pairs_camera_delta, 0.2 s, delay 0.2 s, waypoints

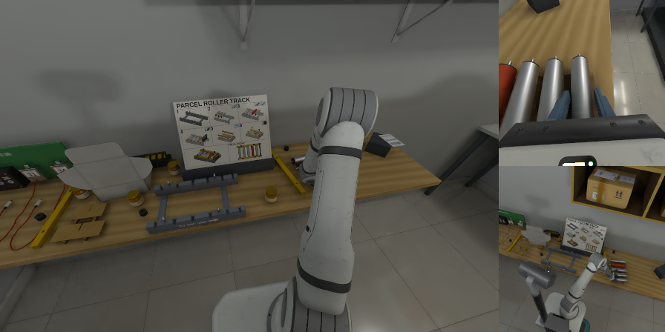R 385 90 873, 70 29 66, 38 63 -68, 43. Base. Head -9 43. Camera 692, 0 -74 -68

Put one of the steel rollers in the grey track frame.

position x=+2 y=+1 z=+3 rotation rx=+0.0 ry=+0.0 rz=-0.1 | base forward=+0 left=+0 turn_left=+0.0 | head pan=+0.3 tilt=+0.2
